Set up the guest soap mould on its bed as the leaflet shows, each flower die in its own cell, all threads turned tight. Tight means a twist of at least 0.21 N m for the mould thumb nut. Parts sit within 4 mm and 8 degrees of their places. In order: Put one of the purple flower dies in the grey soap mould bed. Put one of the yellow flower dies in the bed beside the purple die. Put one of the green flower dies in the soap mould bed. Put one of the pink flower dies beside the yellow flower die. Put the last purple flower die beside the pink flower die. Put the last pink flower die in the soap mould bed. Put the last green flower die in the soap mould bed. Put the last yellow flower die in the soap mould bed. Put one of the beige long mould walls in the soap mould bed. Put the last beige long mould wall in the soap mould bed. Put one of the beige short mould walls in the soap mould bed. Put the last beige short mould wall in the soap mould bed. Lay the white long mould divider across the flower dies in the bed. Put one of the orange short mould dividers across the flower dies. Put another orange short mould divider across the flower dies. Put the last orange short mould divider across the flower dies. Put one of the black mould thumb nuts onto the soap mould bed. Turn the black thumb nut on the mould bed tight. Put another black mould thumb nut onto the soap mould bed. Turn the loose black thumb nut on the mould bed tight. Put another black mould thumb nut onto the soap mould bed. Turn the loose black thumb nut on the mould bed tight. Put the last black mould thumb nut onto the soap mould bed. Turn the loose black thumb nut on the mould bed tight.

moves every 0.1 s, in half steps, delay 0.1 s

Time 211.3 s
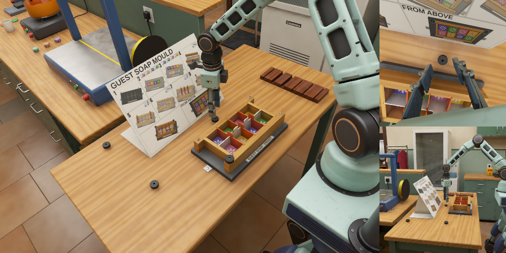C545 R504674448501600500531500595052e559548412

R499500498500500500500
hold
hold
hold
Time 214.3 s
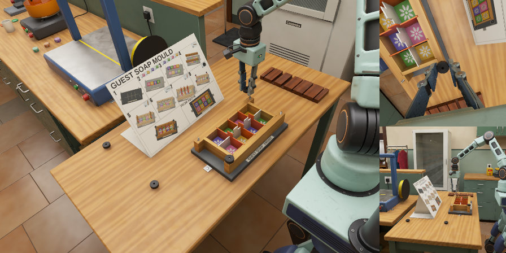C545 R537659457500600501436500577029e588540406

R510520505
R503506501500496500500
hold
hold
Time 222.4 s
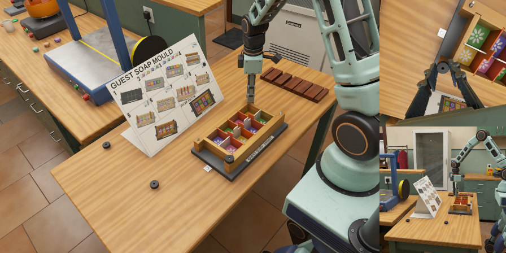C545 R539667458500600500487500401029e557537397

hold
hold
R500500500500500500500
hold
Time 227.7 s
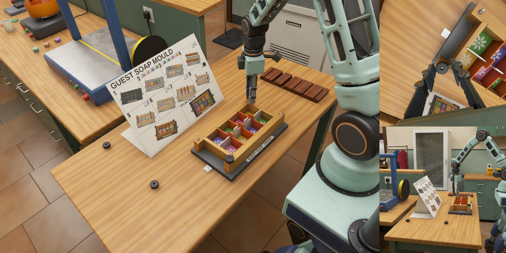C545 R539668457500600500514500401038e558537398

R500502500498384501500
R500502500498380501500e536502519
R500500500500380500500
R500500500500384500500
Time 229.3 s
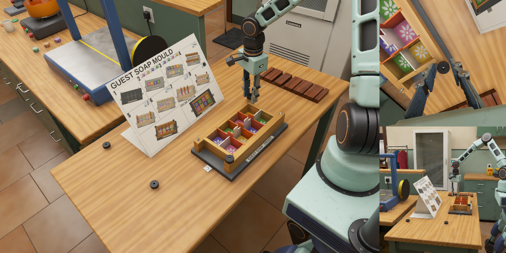C545 R539668457501600500444500583038e587543410

R500500500498384501500
R500500500498384501500
R500500500501390502500
R500500500501432502500
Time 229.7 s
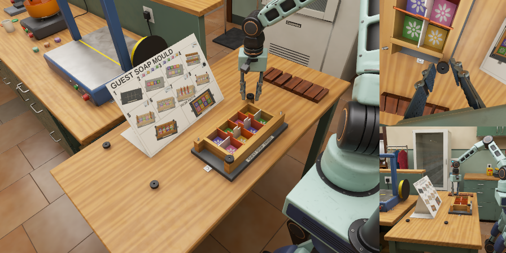C545 R539668457501600500402501520038e596549414

R500500500500476500500
hold
hold
R500502500500552500486
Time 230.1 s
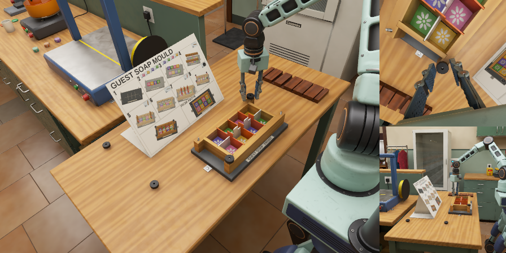C545 R539668457501600500401501489038e599551415

R500502500500600500500
R498500501500614500500
R500500500500616500500e466478482
R502500499500616500500
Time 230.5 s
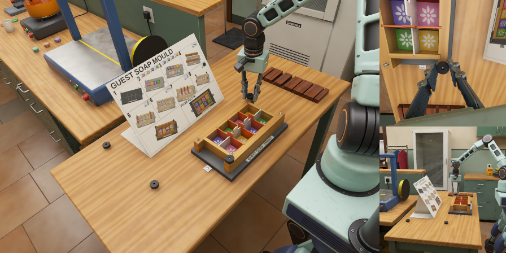C545 R539668457500600500418500557028e593547413

R502500499500616500500
R502500499499618498500
R501500497499616498500
R503500497499620498500e465486485
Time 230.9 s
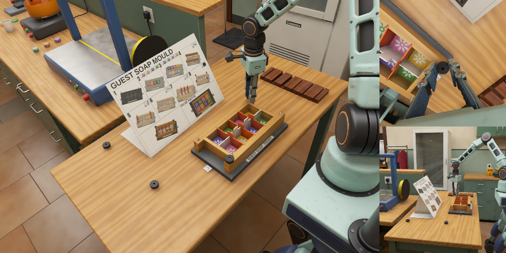C545 R539668457500600500481500598028e585542409

R503500497499616498500
R503500497499618498500
R503502497499612498500
R503502497499584498500
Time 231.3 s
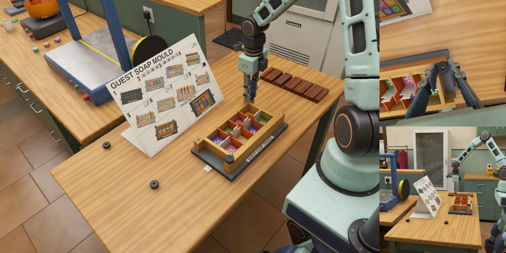C545 R539668458500600501574500568028e577539406

R502502495499556498500
R502502495499540498500
R501502497499538498500
R501502497499538498500
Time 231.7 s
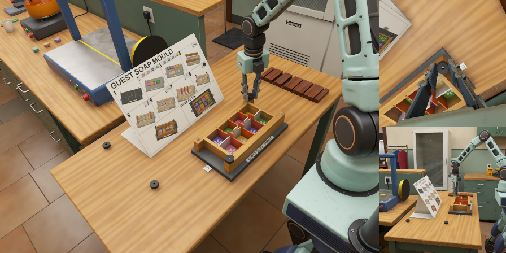C545 R539668458500600500595500531028e572538404

R503502497500544500500e493498498
R503502497500572500500
R503502497499602498500
R503502497499614498500
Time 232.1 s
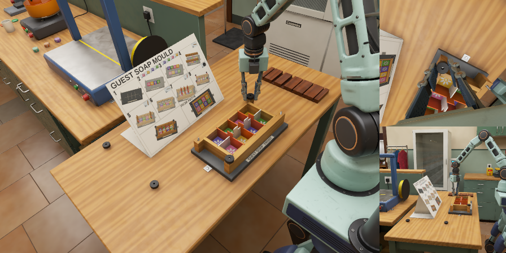C545 R539668458500600501599500484028e569538402

R503502497499618498500e470500487
R503502497501616497500
R503502497501616497500
R503502497499616498500
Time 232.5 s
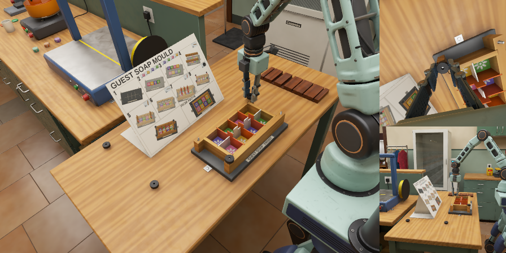C545 R539668458500600501549501413028e562537399

R503504497499608498510
R503504497499552498500
R503502497499492498500
R501504497500464500500
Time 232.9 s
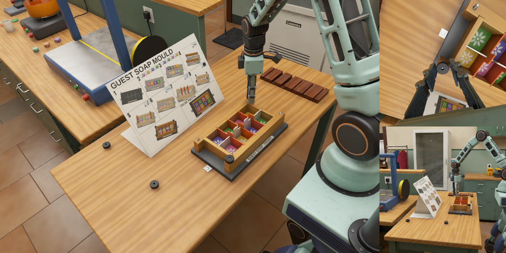C545 R539668457500600500496500400038e556538397

R500504500500460500500e518500509
R502504499499458498500
R502504499499454498500
R500504500500426500500
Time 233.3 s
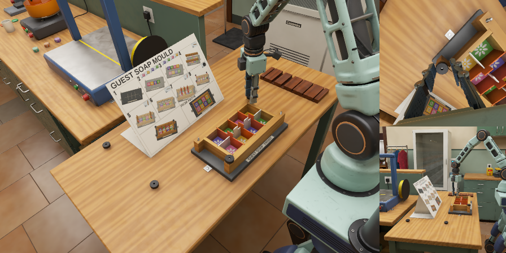C545 R539668457501600500525500403038e559537398

R501504502500396500500
R501504502498384501500
R498502501498382501500
R498498501500382500500
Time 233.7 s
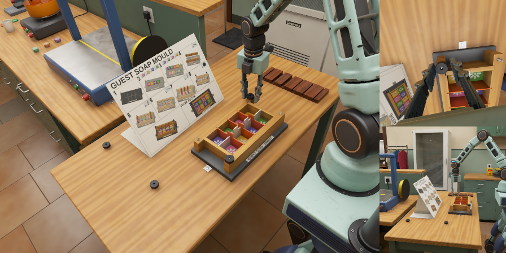C545 R539669457501600500586499448038e564538401

R500500500500382500500
R501502497498384501500e538506518
R501504497498382501500
R501502497498382501500
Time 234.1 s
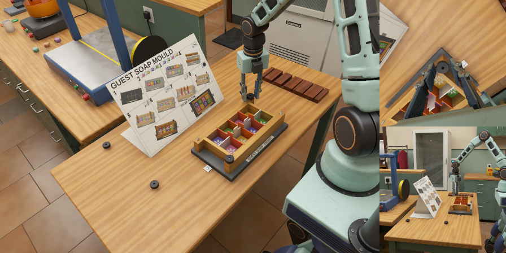C545 R539668457500600500594499535038e572538403

R501502497497382499500
R500502500500382500500
R500502500500384500500
R500502500500380500500e541516520
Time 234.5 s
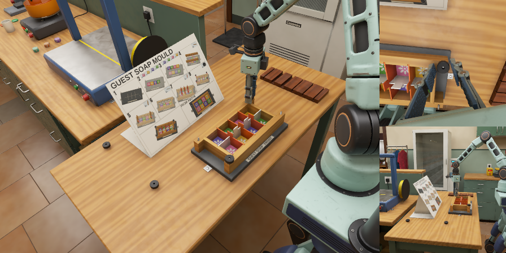C545 R539668457500600500542500591038e579540406

R500502500500382500500
R501502502500386500500
R498502501500382500500
R501500502500380500500
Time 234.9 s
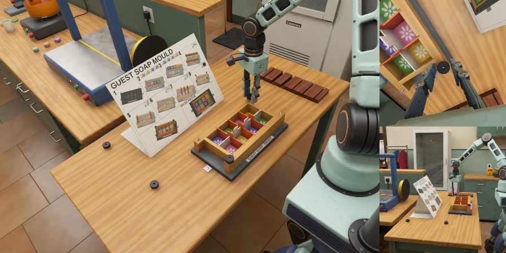C545 R539668457500600500455500589038e588544410

R500500500500384500500e541526520
R500500500500382500500
R500500500500400500486
R500500500500484500500
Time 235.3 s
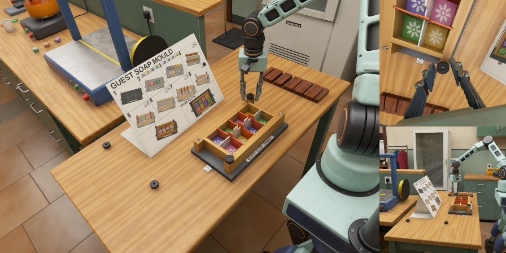C545 R539668457501600500401501510038e596549414

R500502500500572500500
R500502500500610500500
R500502500500618500500e466476482
R502502499502620499500
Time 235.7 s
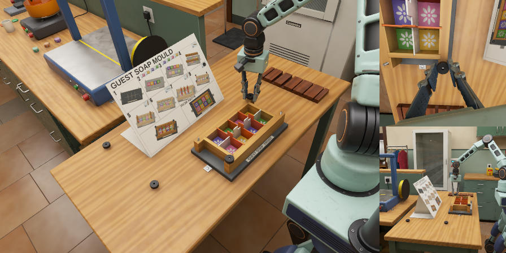C545 R539668457500600500417500556027e593547413

R502502499501620497500
R502502499499618498500
R504502499499618498500
R503502497499620498500e467488484
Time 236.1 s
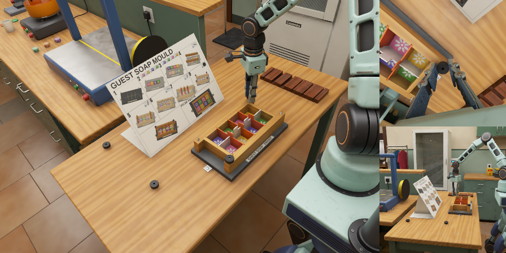C545 R539668457500600500493500600027e585542409

R503502497499612498500
R503502497499584498500
R503502497499554498500
R503502497499542498500
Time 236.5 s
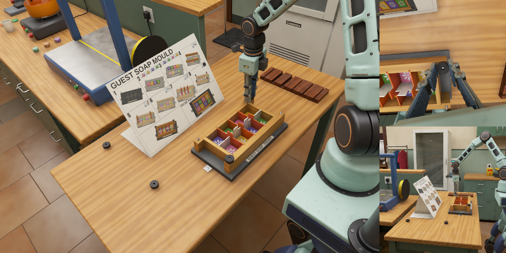C545 R539668458500600500561500579027e578540406

R502502495499538498500
R502504495499538498500
R502504495499542498500
R502504495499572498500
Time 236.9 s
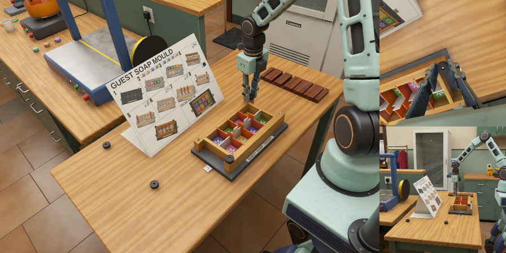C545 R539668458500600500582500557027e575539405

R502504495499600498500
R502504495499616498500
R502504495499616498500e471496489
R502504495499616498500
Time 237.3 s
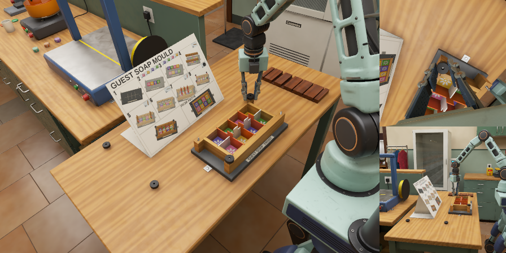C545 R539668458500600500600500495027e569538402

R502504495499616498500
R502504495501618497500
R502504495501616497500
R502504495499616498500e471502489
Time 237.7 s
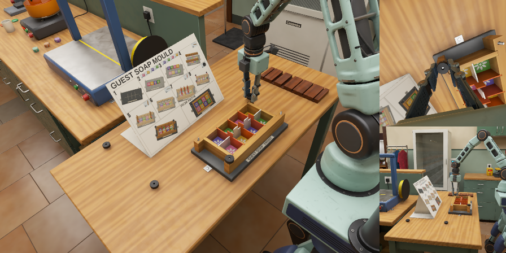C545 R539668458500600501550501413027e562537400

R501506496499612498500
R501506496499568498500
hold
hold
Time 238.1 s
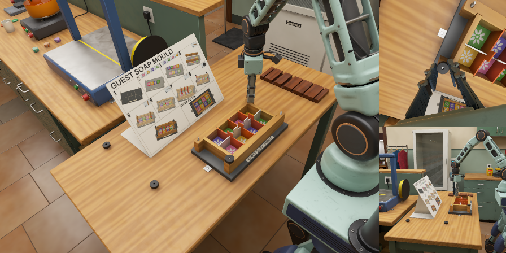C545 R539668458500600500489500401027e557538398

hold
R500500500500500500500
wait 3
R499502498500448500511
R501504497500398500500
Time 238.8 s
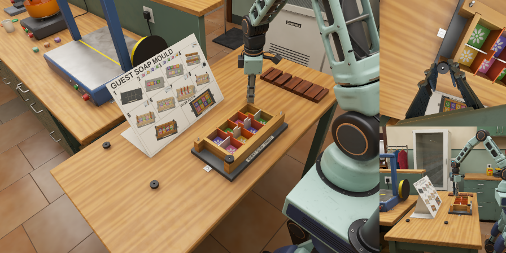C545 R539668458500600500492500400027e556538397

R501506497497382499500
R502506499497382499500
R501504502498384501500
R503504501501384502500
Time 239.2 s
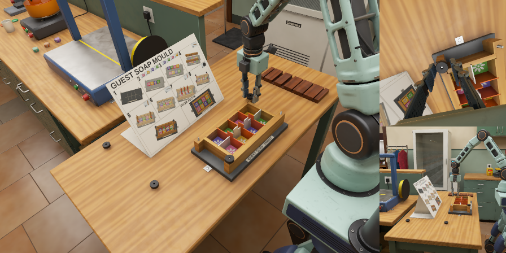C545 R539668457501600500564499423038e562538400

R500502500501384502500e537502515
R497500499498380501500
R502500495497382499500
R505500485497382499500
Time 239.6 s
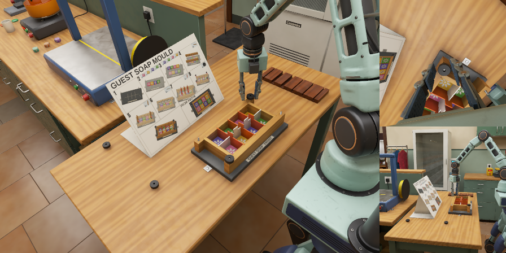C545 R538669459500600502599500513039e569538403

R512500479495382498500
R519502474494382494500
R528502471493378492500e545512518
R537502468492378490500
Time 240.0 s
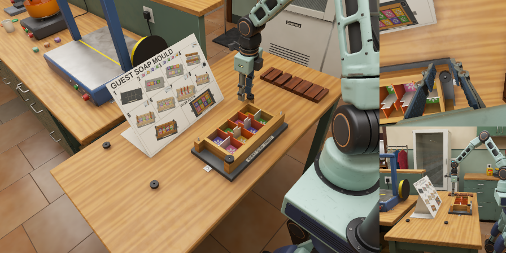C545 R534668460498600504552497585038e575540406

R515506495497380497500
R496504501497382497500
R499504498497382499500
R502504499500400500462
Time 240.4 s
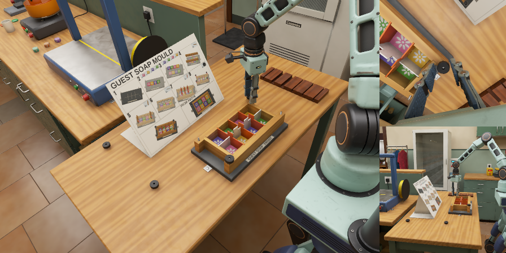C545 R539668457500600501476500597038e585542409

R501504502502480499500
R498504501499568498500e479492495
R501504497499612498500
R501504497499622498500
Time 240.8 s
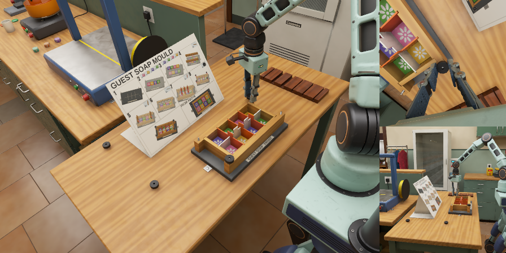C545 R539668457500600500459500591027e587544410

R501504497499624498500
R501504497499622498500
R501504497499622498500e465490485
R501506497499620498500
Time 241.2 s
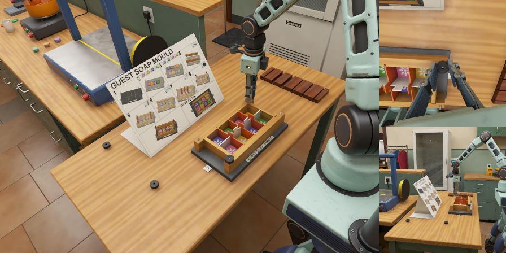C545 R539668458500600500546500589026e578540406

R501506497499622498500
R501506497501616497500
R501506497501592497500
R501506497499564498500
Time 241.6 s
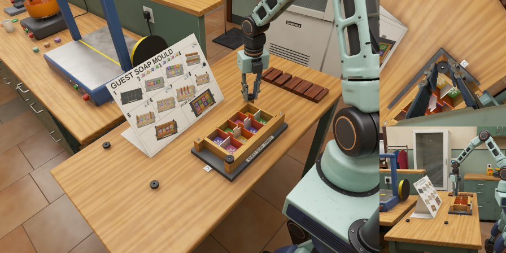C545 R539668457500600500599500513026e571538403

R501506497499542498500
R501506497499526498500
R501506497499520498500
R501506497499518498500
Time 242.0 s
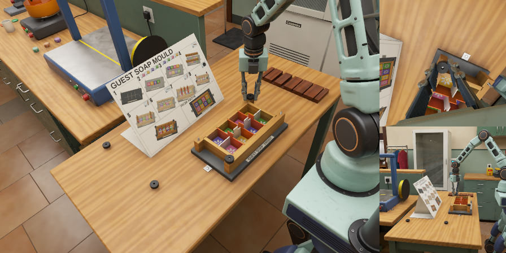C545 R539668458500600500599500487026e568538402

R501506497499520498500e496502501
R501506497499520498500
R501506497499520498500
R500500500500498500500
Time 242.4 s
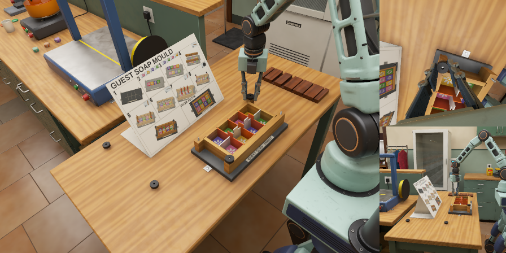C545 R539668458500600500597500476026e568538402

hold
hold
hold
hold
R500500500500526500500
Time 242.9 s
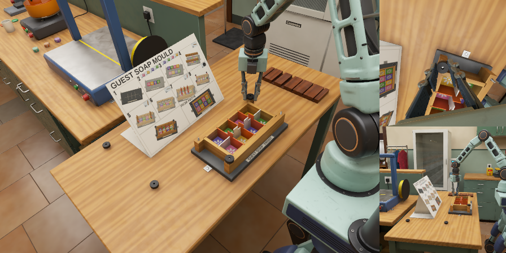C545 R539668458500600500597500477026e568538402

R500500500500546500500
R500500500500532500500
hold
hold
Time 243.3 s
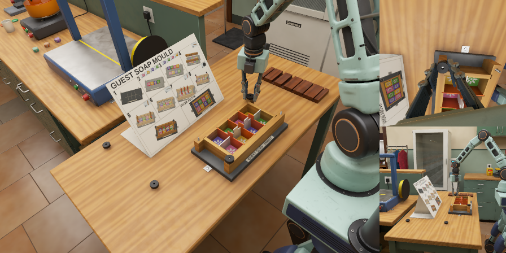C545 R539668458500600500590501457026e566538401

R500500500500516500500
R500500500500530500500
R500500500500522500500
hold
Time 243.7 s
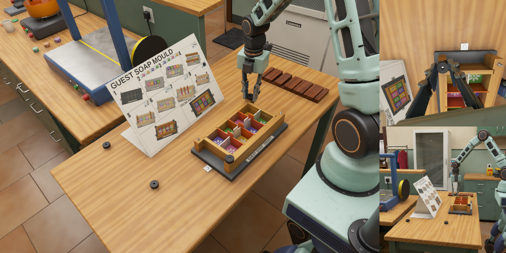C545 R539668458499600500583501445026e565538401

R500500500500502500500
hold
R500500500500502500500
R500500500500516500500
R500500500500530500500
